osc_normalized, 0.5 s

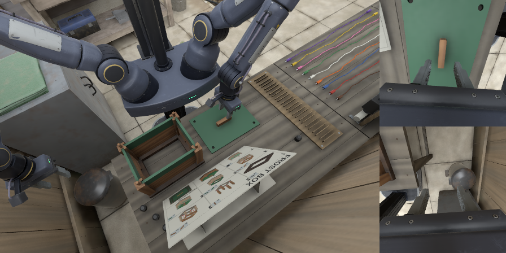R 340 -500 201, 0 0 -100, 17 -99 0, 56. L 296 159 101, -1 0 -100, -99 -14 1, 44. Base. Camera 646 -93 777, -46 11 -88, 39 92 -9

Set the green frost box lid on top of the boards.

[0.000, 0.000, 0.000, 0.000, 0.000, 0.000, -0.02, 0.005, 0.005, -0.417, 0.008, -0.011, 0.000, 0.19, 0.000, 0.000, 0.000]
